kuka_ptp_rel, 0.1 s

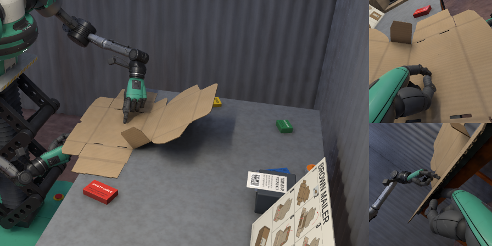R joints -20 9 -7 74 132 -75 -52, 236 -52 750, -13 98 18, 98 11 16, 0, tips 32 78 94, 28 109 121, 5 40 64, -10 37 59, -22 37 55. L joints 29 34 -37 93 73 -70 -41, 433 96 787, -17 -7 -98, -33 95 -1, 0, tips 33 -78 94, 29 -111 120, 6 -40 64, -10 -38 59, -22 -38 54. Torso joints 280. Base. Camera 899 -1416 1727, -14 84 -53, 98 19 4

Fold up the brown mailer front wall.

R: PTP_REL {A1 -2.29, A2 0.04, A3 0.78, A4 5.48, A5 -1.21, A6 3.01, A7 3.34}
R: SET_index({index_x 0.8, index_y -1.1, index_z 1.0})
L: PTP_REL {A1 0.10, A2 0.12, A3 0.10, A4 0.28, A5 0.07, A6 -0.18, A7 0.17}
SET_torso({t1 -1.8})
